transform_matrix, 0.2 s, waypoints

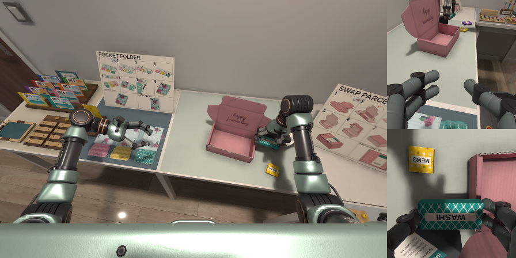R 484 -338 908, -1 0 -100, 32 95 0, 80, tips 0 -50 146, 12 48 146, -12 47 147. L 471 187 968, -1 -88 -48, -100 1 0, 34, tips 0 26 145, 12 -25 147, -12 -25 147. Base. Head 0 56. Camera 128 -5 1545, 55 0 -83, 0 -100 0
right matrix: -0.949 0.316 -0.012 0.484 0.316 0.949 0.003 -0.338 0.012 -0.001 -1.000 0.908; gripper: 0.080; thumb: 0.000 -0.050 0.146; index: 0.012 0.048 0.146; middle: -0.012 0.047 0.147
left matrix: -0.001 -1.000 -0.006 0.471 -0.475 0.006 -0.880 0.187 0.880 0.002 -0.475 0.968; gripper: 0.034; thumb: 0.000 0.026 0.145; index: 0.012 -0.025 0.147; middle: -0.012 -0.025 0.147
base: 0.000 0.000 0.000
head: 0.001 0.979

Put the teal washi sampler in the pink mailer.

right matrix: -0.949 0.315 -0.010 0.482 0.315 0.949 0.002 -0.335 0.010 -0.002 -1.000 0.911; gripper: 0.066; thumb: 0.000 -0.038 0.145; index: 0.012 0.038 0.146; middle: -0.012 0.038 0.146
left matrix: -0.004 -1.000 -0.005 0.468 -0.473 0.007 -0.881 0.191 0.881 -0.001 -0.473 0.969; gripper: 0.033; index: 0.012 -0.025 0.146; middle: -0.012 -0.024 0.147
base: 0.001 0.000 0.000
